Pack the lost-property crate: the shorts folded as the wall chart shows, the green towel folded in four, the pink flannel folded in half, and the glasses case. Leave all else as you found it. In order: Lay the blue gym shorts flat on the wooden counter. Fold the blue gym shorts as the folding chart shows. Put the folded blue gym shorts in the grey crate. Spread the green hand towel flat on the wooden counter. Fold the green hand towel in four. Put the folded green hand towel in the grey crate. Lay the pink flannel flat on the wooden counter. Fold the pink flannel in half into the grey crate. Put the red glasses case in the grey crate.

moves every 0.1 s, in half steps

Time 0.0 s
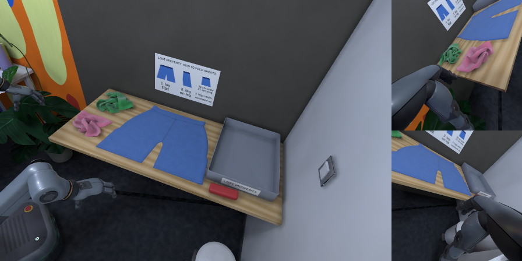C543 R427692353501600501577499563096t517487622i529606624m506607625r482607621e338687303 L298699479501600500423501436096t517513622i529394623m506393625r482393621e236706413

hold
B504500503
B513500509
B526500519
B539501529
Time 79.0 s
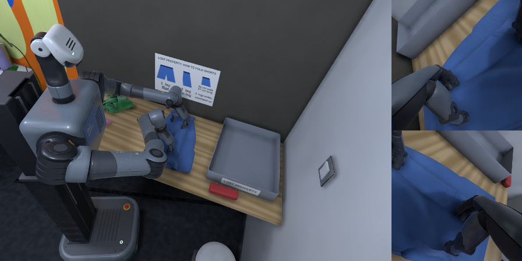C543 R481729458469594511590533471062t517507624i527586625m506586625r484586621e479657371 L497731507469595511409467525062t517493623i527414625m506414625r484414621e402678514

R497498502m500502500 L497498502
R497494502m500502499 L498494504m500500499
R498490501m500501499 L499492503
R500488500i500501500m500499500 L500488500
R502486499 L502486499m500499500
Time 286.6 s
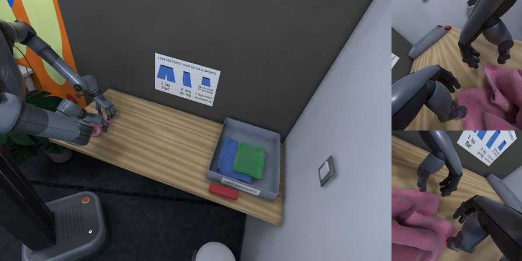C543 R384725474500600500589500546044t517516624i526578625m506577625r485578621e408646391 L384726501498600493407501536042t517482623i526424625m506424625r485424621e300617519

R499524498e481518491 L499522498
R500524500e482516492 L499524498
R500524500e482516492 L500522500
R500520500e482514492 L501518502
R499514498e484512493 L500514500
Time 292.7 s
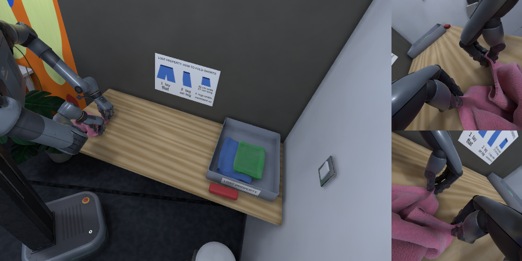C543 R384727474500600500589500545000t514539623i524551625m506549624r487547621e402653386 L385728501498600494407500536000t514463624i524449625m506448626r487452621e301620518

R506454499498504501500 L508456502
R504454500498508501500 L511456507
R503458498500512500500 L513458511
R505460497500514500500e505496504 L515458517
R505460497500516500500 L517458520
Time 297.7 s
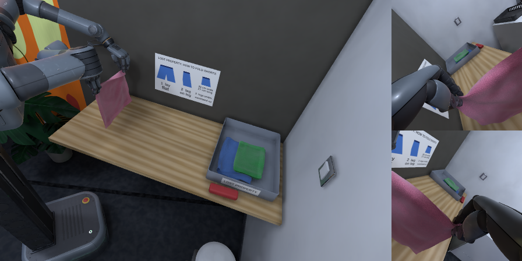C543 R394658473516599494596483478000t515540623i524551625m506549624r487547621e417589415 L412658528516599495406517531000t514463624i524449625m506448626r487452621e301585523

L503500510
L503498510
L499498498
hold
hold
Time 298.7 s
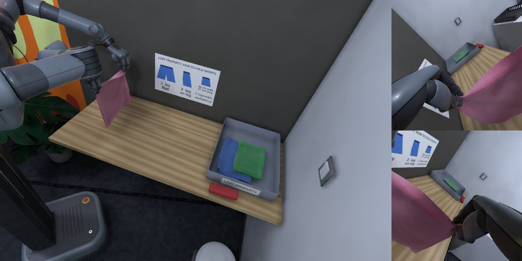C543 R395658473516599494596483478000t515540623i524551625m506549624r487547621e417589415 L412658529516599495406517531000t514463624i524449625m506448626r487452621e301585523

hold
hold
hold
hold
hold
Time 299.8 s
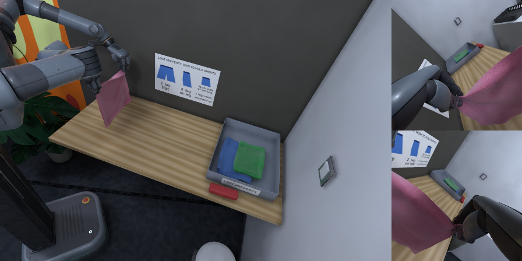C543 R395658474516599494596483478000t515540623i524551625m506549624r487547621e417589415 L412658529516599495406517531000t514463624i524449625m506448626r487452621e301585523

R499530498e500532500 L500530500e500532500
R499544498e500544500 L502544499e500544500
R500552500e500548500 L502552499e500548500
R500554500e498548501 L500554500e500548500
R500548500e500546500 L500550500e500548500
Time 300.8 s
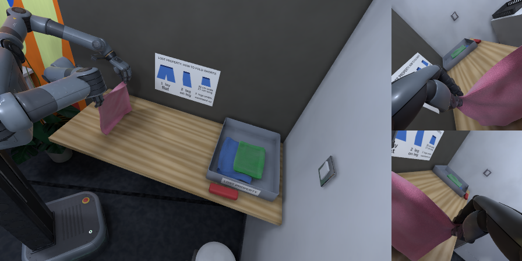C543 R395676473516599494596483478000t515540623i524551625m506549624r487547621e417608415 L413676529516599495406517531000t514463624i524449625m506448626r487452621e302604523

hold
hold
hold
L500500500
hold
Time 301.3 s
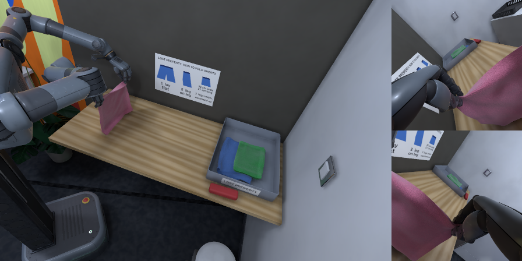C543 R395676473516599494596483478000t515540623i524551625m506549624r487547621e417608415 L412677529516599495406517531000t514463624i524449625m506448626r487452621e302604523

hold
hold
hold
hold
R505500497 L505500497
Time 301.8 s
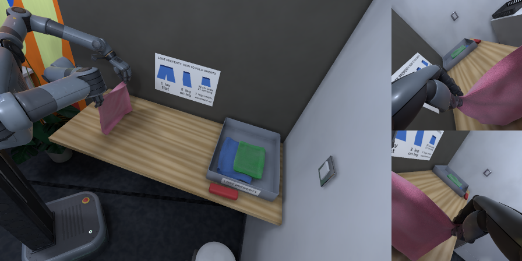C543 R395676473516599494596483478000t515540623i524551625m506549624r487547621e417608415 L413676529516599495406517531000t514463624i524449625m506448626r487452621e302604523

R511502496499500498500e500480500 L513502495499500498500
R519504493e498470501 L520504491
R525506492501500497500e501464497 L524506490498500497500
R531508489500500496500e501462495 L530508487500500496500
R534508487500500496500e498462497 L534508487500498496500
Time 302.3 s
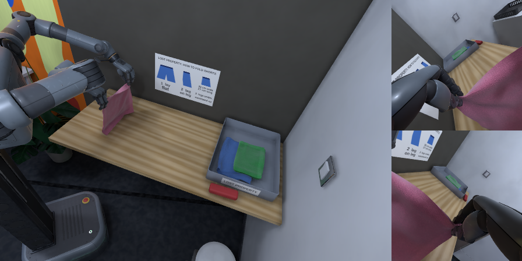C543 R401678471519598494596480478000t515540623i524551625m506549624r487547621e418600414 L419678526519598494407520531000t514462624i524449625m506447626r487452621e305608524

R534510487500500496500e496464498 L536510483500498496500
R534512487498500497500e501478495 L536512486499500494500
R534512487497500495500 L534512487
R535512489499500494500 L532514488498500497500
R533514490500500496500 L533514490500500496500
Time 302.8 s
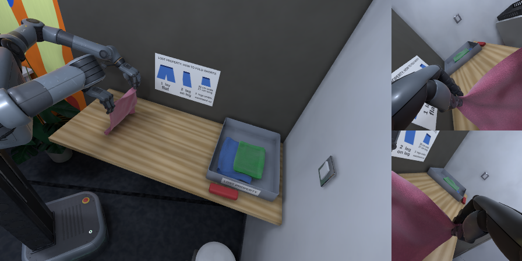C543 R411681468523597493595476479000t515540623i524551625m506549624r487547621e419595412 L428681523523597492408524530000t514462624i524449625m506447626r487452621e311615525

R531518489 L532516488500500496500
R531518489498500497500 L531516489
R531518489 L531518489498500497500
R529520490500500496500 L530520492
R529524490 L529522490500500496500
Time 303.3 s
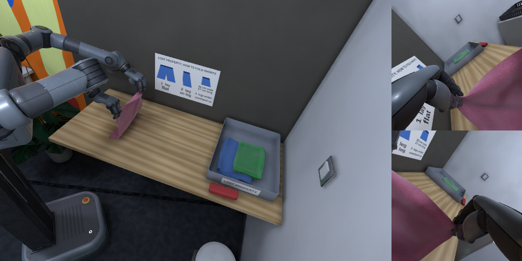C543 R418686465525596492594473479000t515540623i524551625m506549624r487547621e421597410 L436686520525596491408526530000t514462624i524449625m506447626r487452621e318623526

R529526490501500497500 L529524490
R529524490500500496500e512520493 L529526490501500497500
R529524490 L529524490500498496500
R529528490499500498500 L529526490
R529528490499500498500 L529528490499500498500
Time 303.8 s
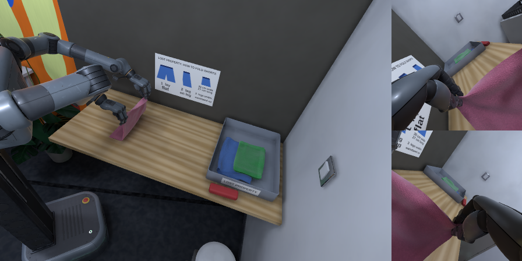C543 R426693463528596491593471479000t515540623i524551625m506549624r487547621e424601408 L444693518528596491409529529000t514462624i524449625m506447626r487452621e324629524

R527526491498500497500 L528528493498500497500
R527526491500500496500 L527528491
R526528489 L527528491501500497500
R527528491501500497500 L527526491500500496500
R527526491498500497500 L526526489
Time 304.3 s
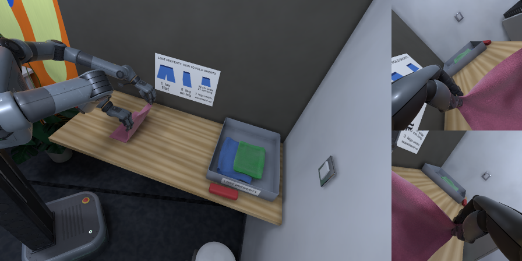C543 R434700460530595490593468479000t515540623i524551625m506549624r487547621e426606407 L452700515530595490410532529000t514462624i524449625m506447626r487452621e332636522

R527526491498500497500e508526493 L527526491501500497500
R527526491e514536485 L527524491500500496500
R526526489501500497500e519540477 L527526491
R526526489500500496500e514538480 L527526491499500498500
R526528489e510536485 L526528489499500498500
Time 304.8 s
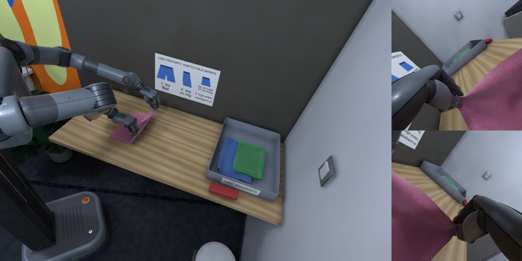C543 R441708458533594489592466480000t515540623i524551625m506549624r487547621e429615403 L459708513532594489410534529000t514462624i524449625m506447626r487452621e339642518

R527526491500500496500e509534483 L527524491500500496500
R525526492e509538481 L525526492500500496500
R527528491498500497500e507540480 L525526492
R526528489e504534486 L525528492499500498500
R524528490501500497500e502532487 L527528491498500497500
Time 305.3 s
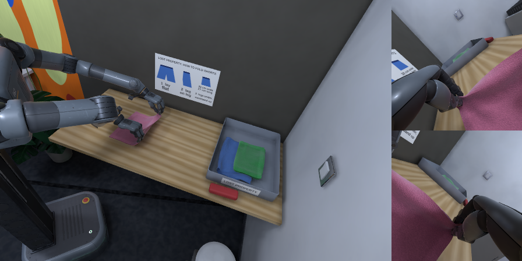C543 R449716455535593488591463480000t515540623i524551625m506549624r487547621e431624399 L467716510535593488412537528000t514462624i524449625m506447626r487452621e347648512

R525528492500500496500e502538480 L525528492
R525528492e501542478 L524526490500500496500
R524528490501500497500e501538478 L524528490
R524528490500500496500e496532486 L524528490499500498500
R524530490e495534487 L527528491498500497500
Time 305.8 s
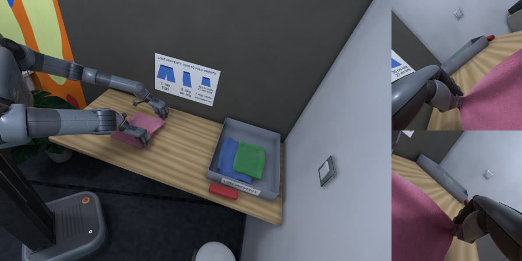C543 R456723453538591487589460480000t515539623i524551625m506549624r487547621e431634394 L474723508538592487413540528000t514462624i524449625m506447626r487452621e356653504

R524530493501500497500e494534485 L525528492
R521526492501500497500e494528490 L521528492501500497500
R519522493 L519522493501500497500
R513518495499500498500 L512518493
R510512497e494516494 L509510495499500498500
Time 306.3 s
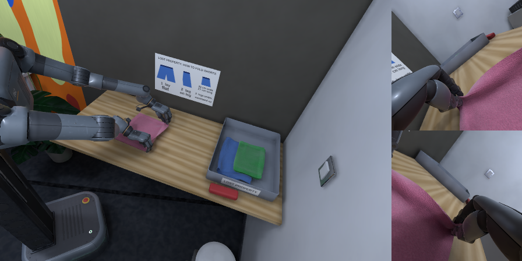C543 R461730452540591487589458480000t515539623i524551625m506549624r487547621e429641392 L479730506540591487413542527000t514462624i524449625m506447626r487452621e368654493

L503506498
hold
hold
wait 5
R502500499t507533483i498479490m500492495r500503501 Lt507463481i498519490m500512493r500497501
R502498499t504510495i500499498m500508500r499513502 L500498500t504487494i500499499m500496498r499488501
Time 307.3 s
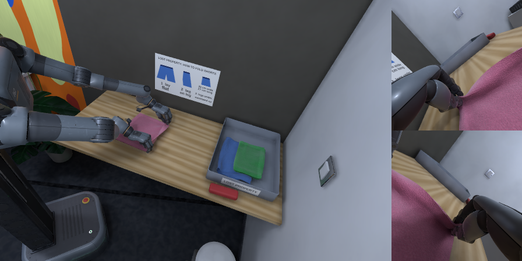C543 R462730451540591487589458480000t515539623i524551625m506549624r487549621e429642391 L480730506540591487414542527000t514462624i524448625m506446626r487451622e370653491

R502498499t502483500i502523501m500523501r497529501 L502498499t503516500i502479500m500479499r498472501
R502496499t502473500i503528500m500526501r497529500 L502498499t502527500i502476500m500476499r497471500
Rt502470501i502525499m500519500r498520499 L502496499t502530500i502478499m500481499r498481499
R502498499t500484500m500513499 L502496499t500516499i501486499m500489499r499491499
Rt500495500 Lt500504500i501494500m500495500
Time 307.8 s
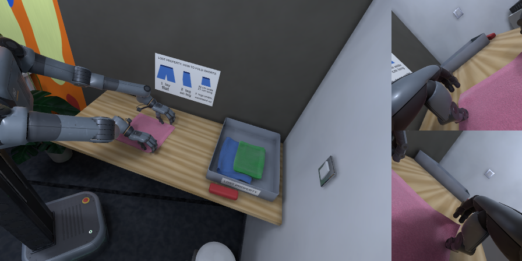C543 R463729451540591487589458480050t517513623i527580624m506579624r484581621e429642391 L480729506540591487414542527053t517489623i527420624m506420624r484420621e370653492

R500500500t500498500i500501500m500503500
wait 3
Rt500498501
hold
hold
R500492500 L501488502501502502500
R500480500502500503500 L501478502503502505500
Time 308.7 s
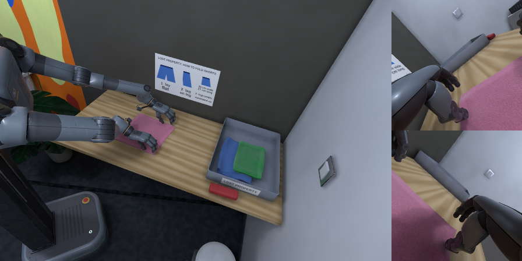C543 R462729451540591487589458480052t517512624i527581625m506581624r484581621e430641391 L480729506540591487414542528053t517488624i527419625m506419624r484419621e370652492

R498466501502500508500t500499500 L499464503504502507500
R497456502503500510500t500501499 L496458500505502509500
R495456503504500511500 L494458501505504513500
R490464503505500513500t500501500 L492464502506506515500
R487478505505500516500e514478489 L487476505506506515500e494470529
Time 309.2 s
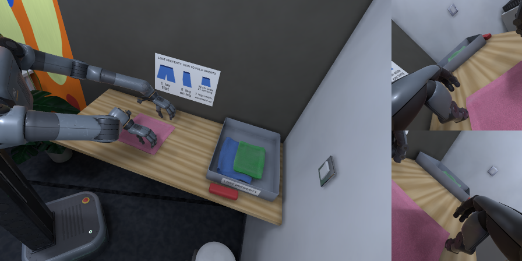C543 R460718452530595491593469479052t517512624i527581625m506581624r484581621e436634386 L478718506529595490411530534053t517488624i527419625m506419624r484419621e364648502

R482490508505502516500e508488493 L481488507506506515500
R473494514505504516500e502494499 L470494513506506515500
R464496517505504516500 L464494514506506515500
R456496519506504515500 L456496519507506517500
R450498522506504515500 L449498521507506517500
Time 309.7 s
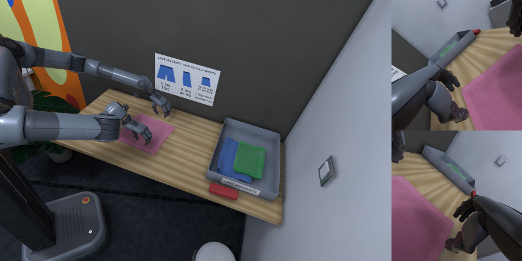C543 R452717456517598495595483475052t517513624i527581625m506581624r484581621e436633385 L470717510516599495410517540053t517488624i527419625m506419624r484419621e360643508

R450500522505502516500 L449498521505506516500
R455500522504502514500 L453500519503504512500
R462498518503502510500 L464498517503504510500
R472498512503502505500e494502510 L472500512
R487500505e499496505 L487498505502502503500
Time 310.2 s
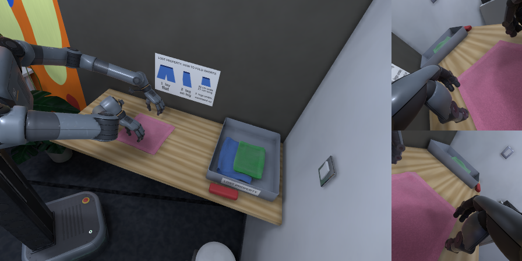C543 R440717461506600498596494472052t517513624i527581625m506581624r484581621e434635388 L458717515506600498410506544053t517488624i527419625m506419624r484419621e354640514

L496500500
R500500500
hold
L500500500
hold
R500502500 L500502500
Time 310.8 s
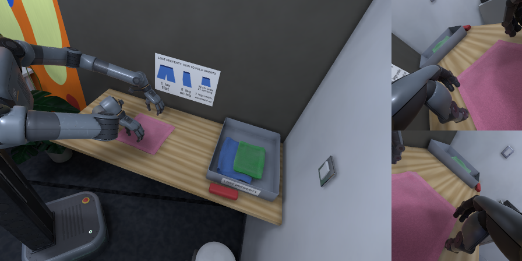C543 R440717461506600498596494472052t517513624i527581625m506581624r484581621e434634388 L458717515505600499410505544053t517488624i527419625m506419624r484419621e353640514

R501504502501500502500 L503506498
R501510502501502502500 L504510495501498502500
R501514502501504502500 L506516494
R501520502500504504500 L509522495501498502500
R502522503500504504500 L509526495499496503500
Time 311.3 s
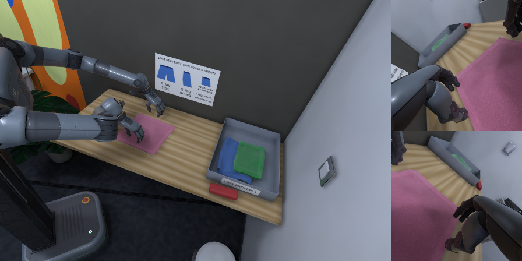C543 R440720462504600499595496470052t517513624i527581625m506581624r484581621e433636389 L459721514504600499410504543053t517488624i527419625m506419624r484419621e356641512

R502526503502504503500 L508528493500496504500
R499526503502504503500 L506528494502498503500
R500526500502504503500 L505528497502498503500
R500526500502504503500 L503528498
R501526502 L502526499501498502500
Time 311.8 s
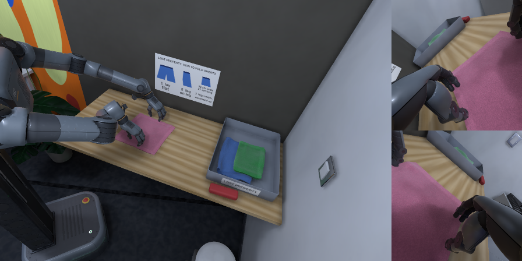C543 R441727462500600500594500467052t517513624i527581625m506581624r484581621e431640390 L460728513500600500409500541053t517488624i527419625m506419624r484419621e361644507

R500524500 L500524500
R500520500 L499520498
R500516500e494502506 L500516500
R500510500 L500510500
hold
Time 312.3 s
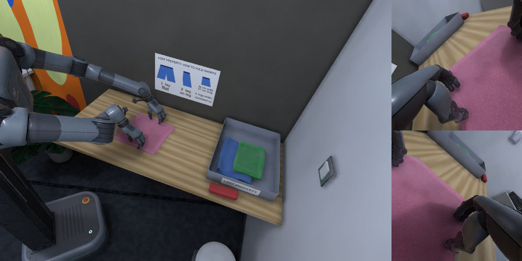C543 R441732463500600500594500467052t517513624i527581625m506581624r484581621e429642391 L461733513500600500408500540053t517488624i527419625m506419624r484419621e363646504

hold
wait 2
R500502500 L500502500
R499504498 L500504500
R499504498 L499506498
R500504500 L499506498
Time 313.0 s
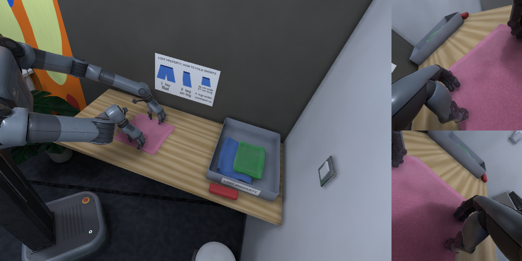C543 R441733463500600500594500467052t517513624i527581625m506581624r484581621e428643391 L460734513500600500409500540053t517488624i527419625m506419624r484419621e363647504

R500504500 L500506500
L500506500
L500506500
R500506500 L500506500
Rm500501500
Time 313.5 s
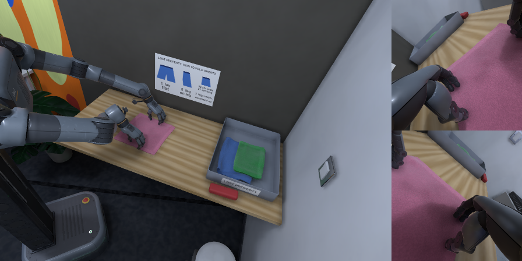C543 R441733463500600500594500467052t517513624i527581625m506581624r484581621e428643391 L460735513500600500408500540053t517488624i527419625m506419624r484419621e364647503

Rt500500499
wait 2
Rt500505500i500495500m500496500r500495500 Lt500493500i500505500m500505501r500505500
L500506500
Rm500495500r500495500 Li500505500m500505500r500505500
Rt500504500i500495500m500496500r501494500 Lt500495500i499505500m500506500r501506500
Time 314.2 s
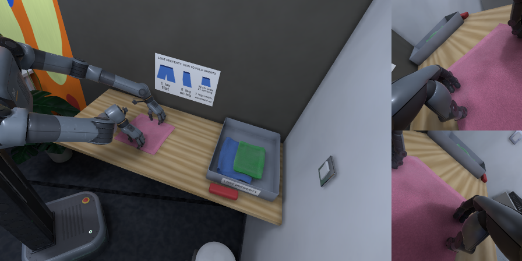C543 R441733463501600500594500467045t517516623i526578625m506578624r485576621e428643391 L461735512501600500408500540044t516483624i526423625m506423625r485423621e364647503

Rm500496500r501494500 Li499506500m500506500r501506500
Rt500504500i500495500m500496500r501494500 Lt500495500i499506500m500505500r501506499
Rt500504500i500495500m500496500r501494500 Lt500495500i499506500m500506500r501506499
R499506498i500495500m500496500r501494500 L499508503t500495500i499506500m500506500r500506500
Rt500504500i500495500m500496501r501494499 Lt501494500i499507500m500505500
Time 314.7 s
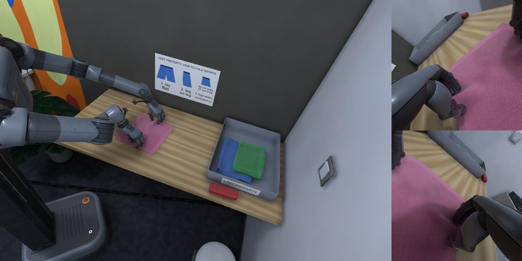C543 R441733463500600500594500467036t517519623i526572625m506572624r486568621e428643391 L461735512500600500408500540032t516479624i526429625m506431625r486432621e364647502

R500506500t500504500i500495500m500496501r501494499 Lt501494500i499507500m500506500r500505500
Rt500504500i500495500m500496500r501494500 Lt500493500i499507500m500505500r500505500
Rt500504500i499495500m500495500 L497506502t500493499i499508499m500506500r500505500
Rt500504500i499495500m500495500r500495500 Lt500493499i499508499m500506500r500505500
Rt500505500i499494500m500496500r500494500 L498508501t500493499i499507499m500506499r500505500
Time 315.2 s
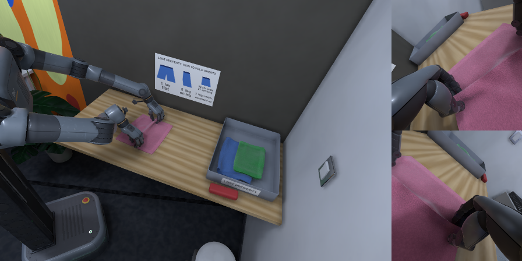C543 R441733463501600500594500467025t517524623i525565625m506565624r486558621e428643391 L461735512500600500408500540014t516470624i525441625m506440625r486441621e364647503

Rt500505500i499494500m500495500r500495500 Li499506500m500506500r500505500
Rt500505500i499494499m500496500r500495500 Lt500494500i499506500m500505500r500505500
Rt500505500i499493499m500496500r501494500 Lt501499500i500502499m500505500r500505500
Rt500506500i499494500m500496500r501494500 Lm500506499r500506500
Rt500506500m500496500 Lm500506499r501506500
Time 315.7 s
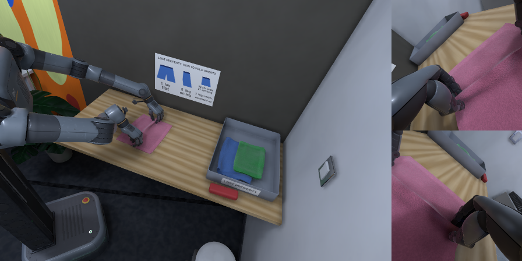C543 R441733463500600501594500467012t516529624i524557625m506559624r487550621e428643391 L461735512500600500408500540009t516470624i524443625m506447625r487449621e364647503

Rt501507500i499494500m500496501 Lt501495499i500503499m500502499r500503500
Rt501508499i499493499m500496500 L498506504t502480495i499510497m500504498
Rt500509499i499492498m500495500 Lt504467487i499518493m500507495
R499506498t500504499i500495499m500494500 L499508503t506458479i498523489m500511493r500501500
Rt501506499m500499500 Lt506460479m500513493
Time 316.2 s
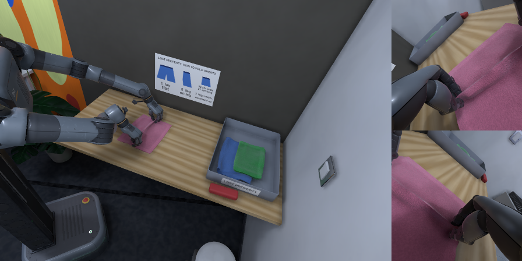C543 R441732463500600501594500467005t516532625i524554626m506554625r487548621e428643391 L460735512500600500408500540002t516466624i524448624m506447625r487452621e364647502

Rt502521493i499488495m500495497
Rt505535485i498480491m500492495
Rt507544477i498475487m500488493 Li498520490
hold
Li498521490
Rm500487494 Lm500514493
R500508500 Lt506460479
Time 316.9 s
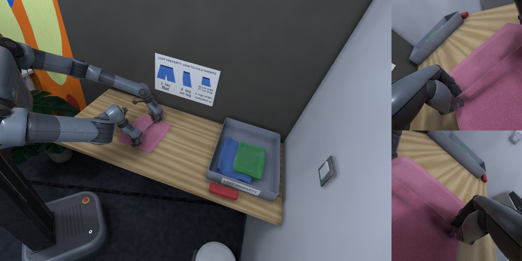C543 R441733463500600501594500467002t516535624i524552625m506555625r487548621e428643391 L461735512500600500408500540001t516465624i524448624m506447625r487452621e364647502

hold
L498506501m500515493
R500506500 Li498521489
hold
hold
R499500498 L499500503t506459479
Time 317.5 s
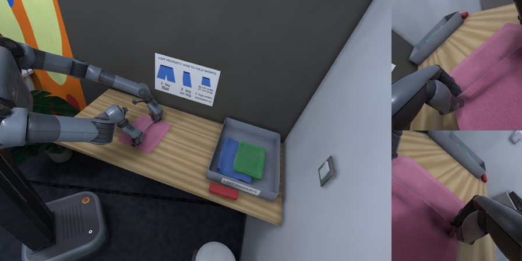C543 R441732463500600500594500467002t516535624i524551625m506555625r487548621e428643391 L461735512500600500408500540001t516466624i524449624m506448625r487452621e364647503

R500492500 L498492501
R502482499 L498482501
R500472500 L500470500
R500462500 L500460500
R500456500 L499456498
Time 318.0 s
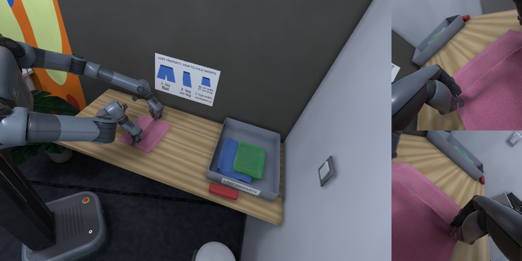C543 R441727463500600500594500467002t516535624i524551625m506555625r487548621e431640390 L460729512500600500409500540001t516465624i524449624m506448625r487452621e361645507

R500456500 L500454500
R500456500e514476496 L500454500
R501456502e513474499 L500456500
R500458500e511478496 L500456500
R500458500e510482497 L500454500
